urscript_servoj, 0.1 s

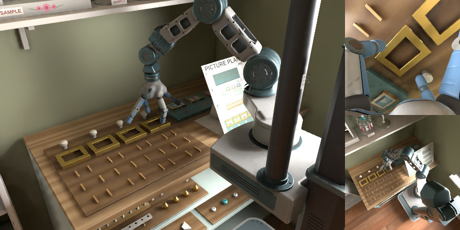R joints 32 -64 36 99 0 45 31, 550 129 62, 0 0 -100, 100 1 0, 90, tips 0 -55 158, 124 0 138, 0 54 158, -124 0 139. Torso joints 545. Base. Camera -375 694 645, 72 -51 -48, -59 -80 -4
servoj([0.5614, -1.1200, 0.6225, 1.7280, 0.0060, 0.7904, 0.5480])
rq_move(113)
set_thumb([0.000, -0.055, 0.158])
set_index([0.124, 0.000, 0.138])
set_middle([0.000, 0.054, 0.158])
set_ring([-0.124, 0.000, 0.139])
set_torso([0.545])
set_base([0.000, 0.000, 0.0000])

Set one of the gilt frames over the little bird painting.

servoj([0.5550, -1.1223, 0.6419, 1.7329, 0.0008, 0.7649, 0.5590])
rq_move(112)
set_ring([-0.124, 0.000, 0.138])
set_base([0.000, 0.000, -0.0004])
